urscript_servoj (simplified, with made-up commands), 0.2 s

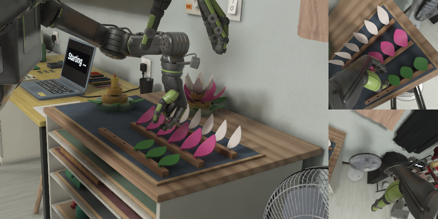R joints 80 79 -43 114 -98 93 -149, 422 -380 386, 0 -1 -100, 100 0 0, 96, tips 15 -12 123, 21 106 124, 4 106 125, -13 107 122, -28 104 102. L joints 59 27 -66 94 66 -100 87, 429 76 95, -57 -30 -77, -67 -37 64, 21, tips 15 -29 124, 24 -64 126, 6 -65 125, -10 -40 66, -22 -39 60. Torso joints 456. Base. Camera 334 -1085 493, 9 95 -29, 100 -8 4
right: servoj([1.3910, 1.3803, -0.7556, 1.9933, -1.7059, 1.6261, -2.5975])
right: rq_move(0)
right: set_thumb([0.015, -0.012, 0.123])
right: set_index([0.021, 0.106, 0.124])
right: set_middle([0.004, 0.106, 0.125])
right: set_ring([-0.013, 0.107, 0.122])
right: set_little([-0.028, 0.104, 0.102])
left: servoj([1.0340, 0.4774, -1.1509, 1.6393, 1.1565, -1.7464, 1.5253])
left: rq_move(200)
left: set_thumb([0.015, -0.029, 0.124])
left: set_index([0.024, -0.064, 0.126])
left: set_middle([0.006, -0.065, 0.125])
left: set_ring([-0.010, -0.040, 0.066])
left: set_little([-0.022, -0.039, 0.060])
set_torso([0.456])
set_base([0.000, 0.000, 0.0000])

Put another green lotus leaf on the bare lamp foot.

left: servoj([0.9959, 0.4808, -1.1649, 1.6420, 1.1184, -1.7076, 1.5370])
left: rq_move(199)
